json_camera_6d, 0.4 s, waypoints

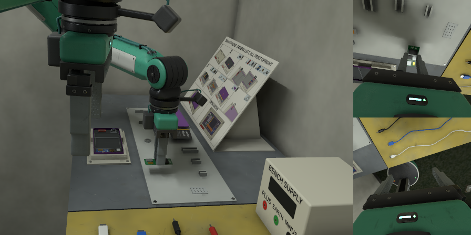R -113 10 484, -10 93 35, 8 36 -93, 110. L -41 95 908, -10 93 35, 21 36 -91, 24. Base. Camera 451, 10 -93 -35
{"right": {"position": [-0.113, 0.010, 0.484], "rotation": [0.992, 0.062, 0.111, 0.081, 0.358, -0.930], "gripper": 0.110}, "left": {"position": [-0.041, 0.095, 0.908], "rotation": [0.973, 0.013, 0.232, 0.212, 0.361, -0.908], "gripper": 0.024}, "base": [0.000, 0.000, 0.000]}

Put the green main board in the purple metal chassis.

{"right": {"position": [-0.114, 0.009, 0.485], "rotation": [0.992, 0.062, 0.111, 0.081, 0.357, -0.931], "gripper": 0.110}, "left": {"position": [-0.152, 0.036, 1.015], "rotation": [0.973, 0.014, 0.232, 0.212, 0.361, -0.908], "gripper": 0.022}, "base": [0.000, 0.000, 0.000]}
